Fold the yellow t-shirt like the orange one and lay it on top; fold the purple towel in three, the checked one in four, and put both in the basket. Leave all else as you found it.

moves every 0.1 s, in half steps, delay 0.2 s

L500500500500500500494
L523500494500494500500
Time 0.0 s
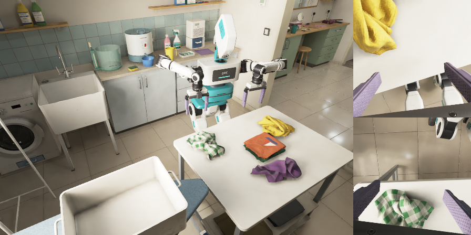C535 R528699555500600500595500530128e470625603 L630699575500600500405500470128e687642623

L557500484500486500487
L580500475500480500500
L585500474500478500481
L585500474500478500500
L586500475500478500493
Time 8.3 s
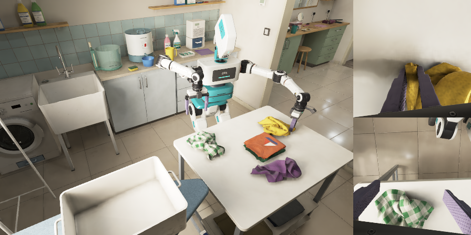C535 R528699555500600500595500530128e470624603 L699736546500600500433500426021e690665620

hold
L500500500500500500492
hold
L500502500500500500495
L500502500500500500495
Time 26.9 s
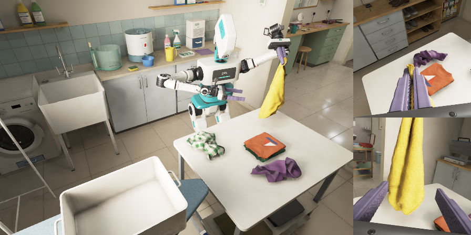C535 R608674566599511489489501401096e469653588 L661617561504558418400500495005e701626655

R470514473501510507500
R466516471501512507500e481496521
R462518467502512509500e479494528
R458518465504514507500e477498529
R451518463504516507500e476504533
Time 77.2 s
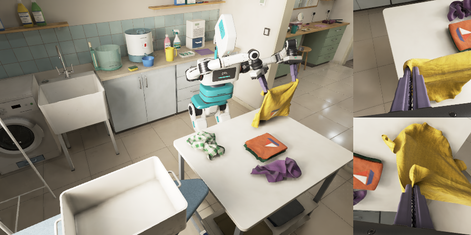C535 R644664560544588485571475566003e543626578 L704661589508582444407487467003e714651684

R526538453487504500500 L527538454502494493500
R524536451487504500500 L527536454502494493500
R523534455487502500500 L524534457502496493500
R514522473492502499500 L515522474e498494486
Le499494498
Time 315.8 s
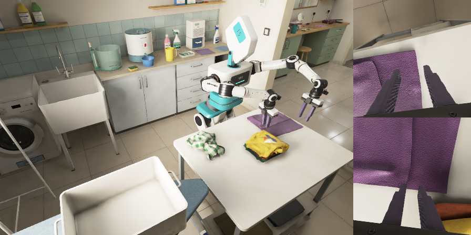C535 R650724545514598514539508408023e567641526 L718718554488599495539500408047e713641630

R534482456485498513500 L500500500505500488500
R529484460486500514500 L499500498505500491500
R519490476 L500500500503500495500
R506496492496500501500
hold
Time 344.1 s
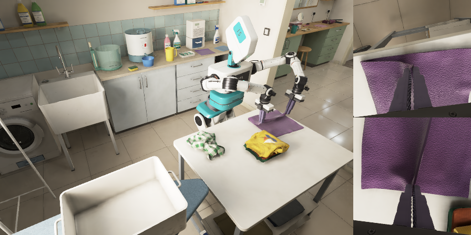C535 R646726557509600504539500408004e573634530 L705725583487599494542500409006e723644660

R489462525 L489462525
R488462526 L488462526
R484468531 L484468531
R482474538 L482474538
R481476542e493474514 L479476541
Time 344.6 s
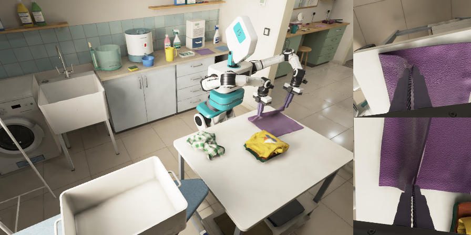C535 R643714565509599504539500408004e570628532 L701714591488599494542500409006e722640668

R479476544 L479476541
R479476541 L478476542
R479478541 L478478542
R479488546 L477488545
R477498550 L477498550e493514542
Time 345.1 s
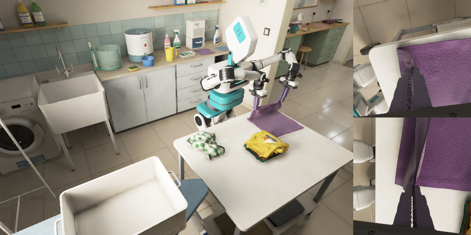C535 R637708576509599504539500408004e568622536 L696707602488599494542499409006e721642678

R475504552 L475504552
R477504548 L477504548
R486504530 L486504530
hold
R500500500
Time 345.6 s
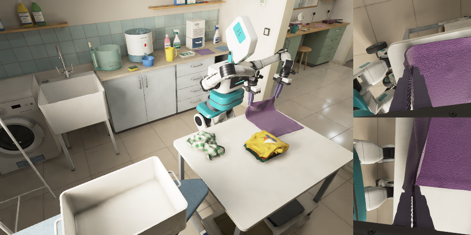C535 R632707588509599504539500408004e569618540 L690707614488599494542499409006e720647690

hold
hold
hold
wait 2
R505506488504500502500 L505506488504500502500
R511514475508500504500e495520481 L512512474508502504500
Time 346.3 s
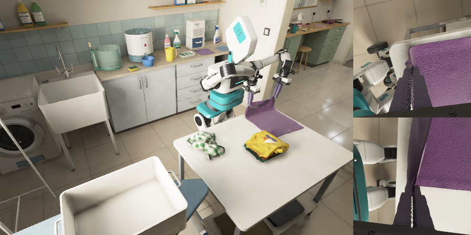C535 R631707589509599504539500408004e570618540 L690707615488599494542500409006e720647690

R513518468511500504500 L516516466509502505500
R513516471510500502500 L514516467509502505500
R514514473508500504500 L514516470509502505500
R514516473509500505500 L514516470509502505500
R514522473511500504500 L515520472508500504500
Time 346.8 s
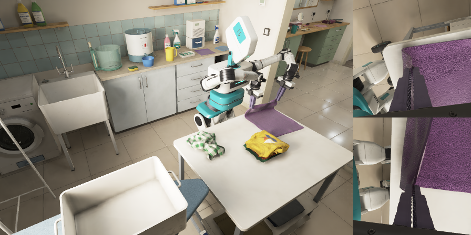C535 R634710583507599511539508408004e569623536 L692710609484599501541508409006e721643681

R512526474511500504500 L515526472510500502500e502488452
R512526474509500505500 L515528472510500502500
R512528474509500505500 L515528472508500504500
R514528476510500502500 L515528474509500505500
R514528476510500502500 L514526476509500505500
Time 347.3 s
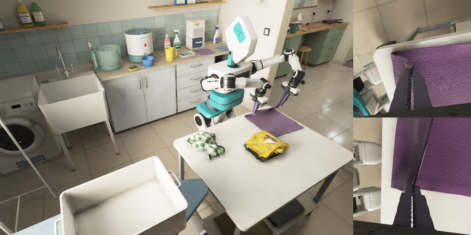C535 R638717575502598521539519410004e570632531 L697717600480597512540519410006e722640667

R510530478508500504500 L510528478508500504500
R509532482509500505500 L510530484507500502500
R508530485508500504500 L508532485508500504500
R508530488508500504500 L508532485508500504500
R507532486508500504500 L508532485507500502500
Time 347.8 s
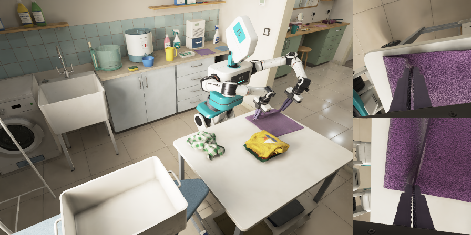C535 R641725569499595530538528412004e572641527 L700725594476595520539528412005e722643655

R505530488508500504500 L507530486507500502500
R504518492 L505518491
hold
hold
hold
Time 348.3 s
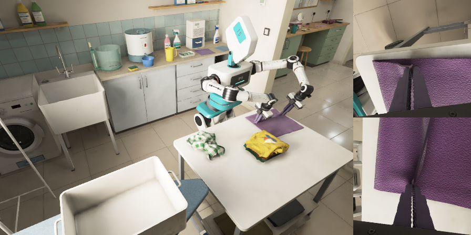C535 R642732567496594535537534414004e574648526 L702732591474593526538534414005e721647646

L500500500
R500500500501500502522 L500500500500500500520
hold
L500498500
hold
R500498500
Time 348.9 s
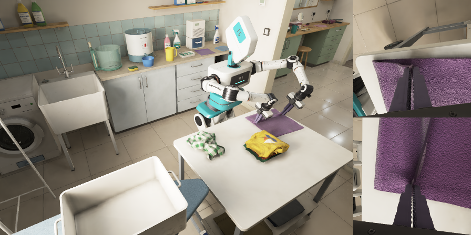C535 R642732567496594535537534414004e574648526 L702731591474593525538534414005e721647646

hold
hold
R500500500
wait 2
R508496485496500498500 L508496485496500498500e496492495
R514492470492500496503 L517492470492500496503
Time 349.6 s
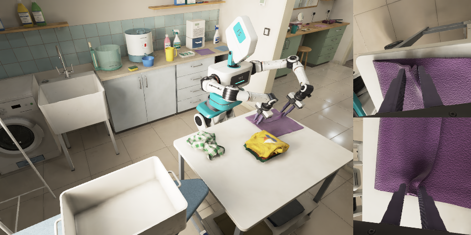C535 R642731567496594535537534414026e574648526 L702731591474593525538534414025e722647646

R516490463491500495500e501484504 L519488463489500496500
R518488462488500495507 L519488463489500496508
R519478458483500496500 L519480458487500490500
R523470452480500498512 L520472452486502486509
R523466450477498498500 L520466449484504484500
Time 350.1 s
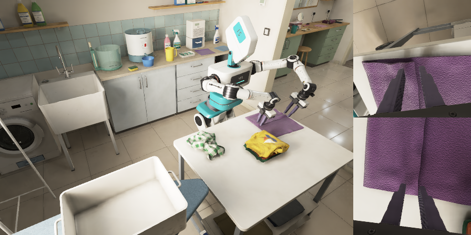C535 R646729558499596527538525411033e575645527 L706729583477596517539525411034e721645644

R525468448477498498503 L522468448483504486503
R525476448483500498500 L524476444487502487500
R528486443487500500500 L526488437493502488500
R527494441490500501500 L526494434494502490500e478496448
R527494441490500501505 L526494437494502490505
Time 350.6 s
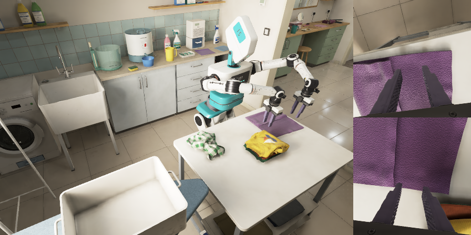C535 R653721544501600509539508408041e578639530 L712721568490599505539509408041e718642640

R527492441489500499500 L526492437494502490500
R526494444490500501500 L524492441494502490500
R516496466493500501500 L515496462
R507498489 L507498486497500497500
hold
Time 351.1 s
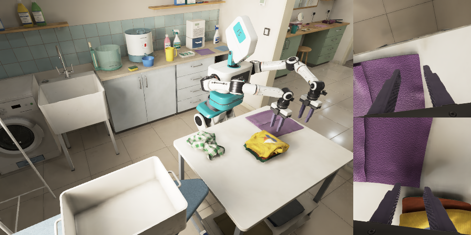C535 R660719529500600501539501408046e585641533 L718719552499600501537501407046e712642626

R500500500
R500506500500500500497 L500506500500500500497
R502528499 L500528500
R502554499500500500494e507522496 L498554501500500500494
R503566497e507526496 L500568500
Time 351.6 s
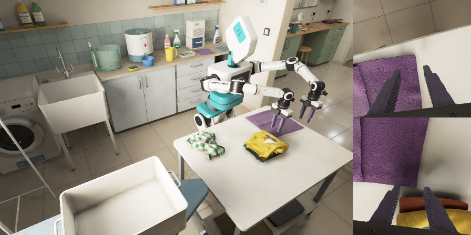C535 R660720529500600500539500408046e586641533 L719720551500600500537500407045e711643625

R502564499e507526496 L499564498
R502546499 L499544498
R500528500 L500526500
R501516502 L500516500
R500514500 L498516501
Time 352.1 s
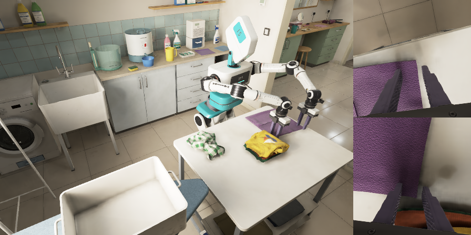C535 R660735528500600500539500408040e588648532 L718735551499600500538500407040e712649624

R500510500 L500510500
hold
hold
R500508500500500500494 L500508500500500500494
hold
hold
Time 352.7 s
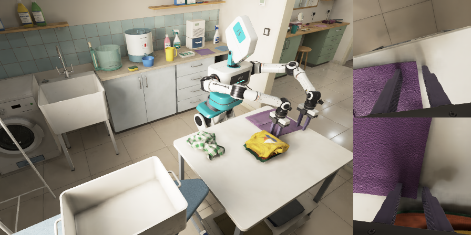C535 R660736528500600500539500408040e588649532 L718736551500600500538500407040e712651623

hold
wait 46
R500508500500500500494 L500508500500500500494
hold
L500508500500500500494
L502508499500500500497
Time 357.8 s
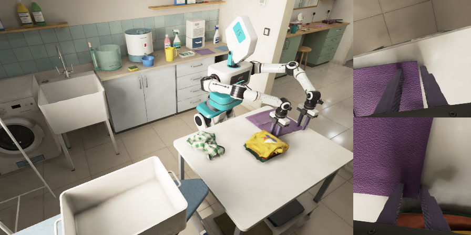C535 R660736528500600500539500408034e588649532 L718736551500600500538500407034e712651623

hold
R500508497498500501497
hold
hold
R500508497500500500496 L502508499499500498496
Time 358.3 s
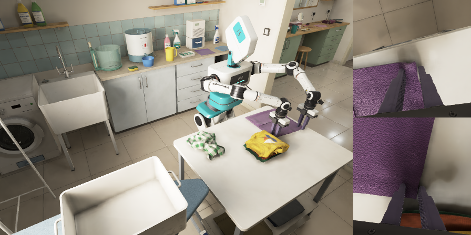C535 R660736529500600501539501408025e588649532 L718736551500600501538501407026e712651623

hold
hold
hold
R499508498500500500493 L500506500500500500492
hold
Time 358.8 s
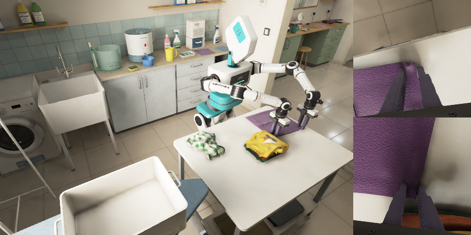C535 R661736528500600501539501408022e588649532 L718736551500600500538500407023e712650623

hold
hold
R500508500498500501492 L501508502501500502492
R500508500498500501492 L501508502501500502492
R500508497500500500495 L501508502500500500494
L501508502500500500494
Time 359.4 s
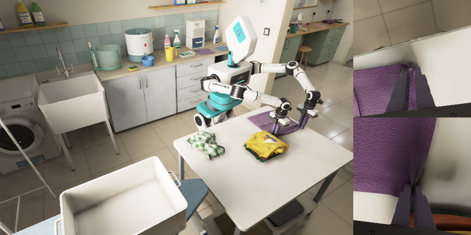C535 R660736528500600500539500408007e588649532 L718736551500600500538500407011e712650623

L501508502500500500494
hold
L501508502501500502495
L501512502
hold
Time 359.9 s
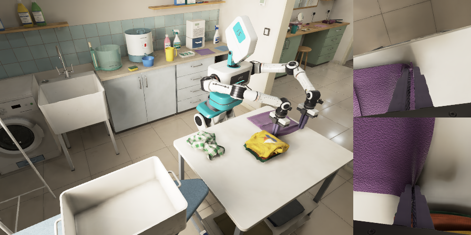C535 R660736528500600500539500408003e588649532 L718736551500600499538499407008e712650624

hold
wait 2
R498492501500500497500 L501498504500500503500
R498476504502500496500 L498482507498500507500
R498466507503500495500 L499470508496498508500
R496462508501500494500 L498460510496498508500
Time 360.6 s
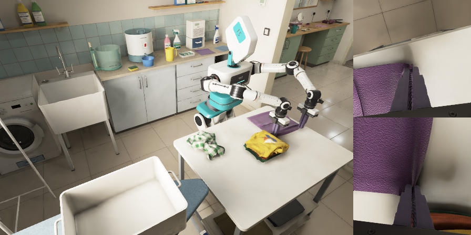C535 R660735529502600501539500408003e587648532 L718735551498600499538500407004e712650624

R492464515499500496500 L493460516495498504500e510474531
R490464522497500497500 L491464523494500499490e511468538
R488464526496500498500 L489464527496500498500
R486464527494500499500 L489464527496500498500
R486466527494500499500 L489464527496500498500
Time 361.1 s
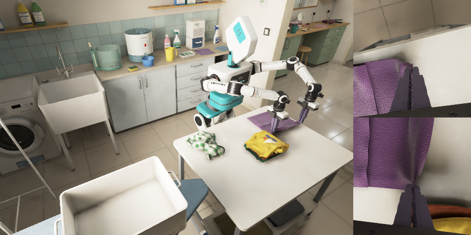C535 R659725533506600500539497408003e582642531 L717725556495600495539497408004e715645632

R486468527495500497500 L489464530495500497500
R484474531495500497500 L487472534495500497500
R482480538493500498500 L484480540493500498500
R481482539493500498500e490466513 L483482543493500498500
R481484539493500498500 L483482543495500497500
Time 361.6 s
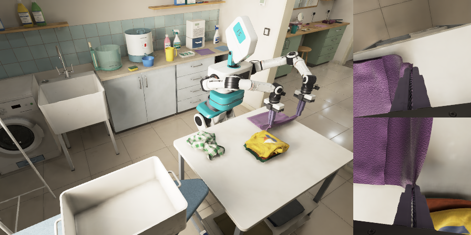C535 R655717541509599494539491408003e577634532 L713716564497599489539491408003e718639644

R481484539493500498500 L482482541495500497500
R482486538493500498500 L484484540495500497500
R489490525 L491490526
hold
hold
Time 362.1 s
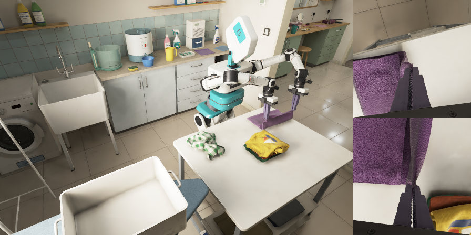C535 R650712551511599488539484409003e574626536 L708711575499599483539484409003e721637659

hold
hold
hold
R499500498
hold
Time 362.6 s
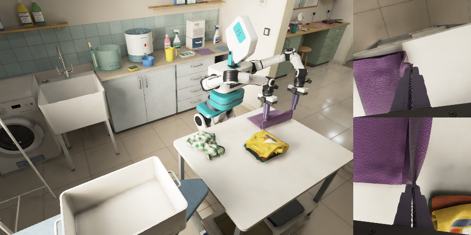C535 R650712552511599488539485409003e574625536 L708711575499599483539485409003e721637660

hold
hold
hold
hold
hold
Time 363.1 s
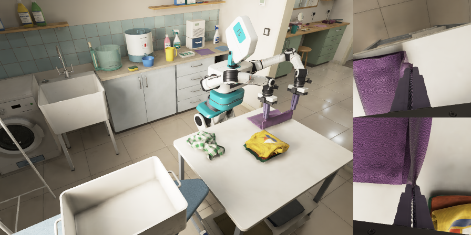C535 R650712552511599488539485409003e574625536 L708711575499599483539485409003e721637660

hold
R498500501 L500500503
R493502516497500497500 L494502518497500500500e501498523
R486504530496500495500 L488504533494500502500
R482504538493498495500 L484504540493502501500
R482504538495498497500 L484504540494502502500
R483504535496500495500 L484504540494500502500
R483506535496500495500 L485504538494500502500
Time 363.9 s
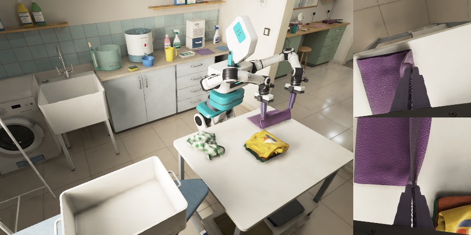C535 R647713558514598485539480410003e573623537 L705712582498598479538482409003e721638668

R484512534495500497500 L485510536496502501500
R487518532493500498500 L487520534497502503500
R489522530495500497500e518486522 L488524533497500503500
R486520530495500497500 L487522532494500502500
R486520530494500499500 L487520532494502502500
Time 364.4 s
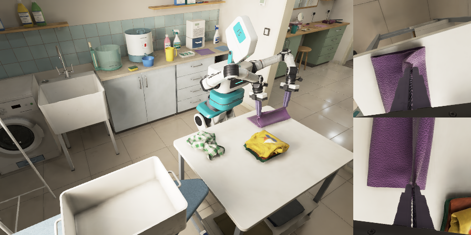C535 R643716567518596480538475411003e575619541 L701715592495597475538478410003e722645681

R487522529494500499500 L487522532497502503500
R491524523496500498500 L489526527497500503500
R490526519496500498500 L491528520
R493528516496500498500 L491530518498500501500
R493528516496500498500 L493530516497502503500
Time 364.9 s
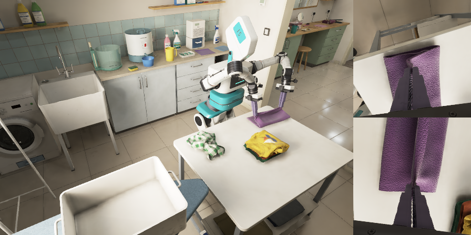C535 R640722574520595476537470412003e581617546 L698721600492595471538475411003e721654692

R493526516496500498500 L494528518
R492524515496500498500 L494526518498500501500
R495516509496500498500 L496516511
L500506503
hold
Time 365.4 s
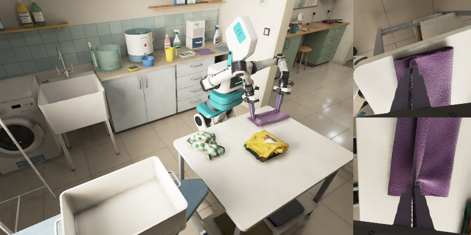C535 R638729578521594473537466413003e589618550 L696728604491595469538475411003e719660698

hold
R500500500500500500522 L500500500500500500522
R500498500
hold
L500498500
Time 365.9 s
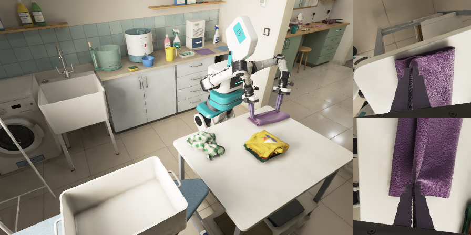C535 R638730579522594472537466414008e590618551 L696729604490595469538475411003e719660698

hold
hold
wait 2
R491498511509500505500 L493498514505500503500
R481496521518500509503 L487496529514500507503
R478494526520500509500e473506471 L484494534516500507500
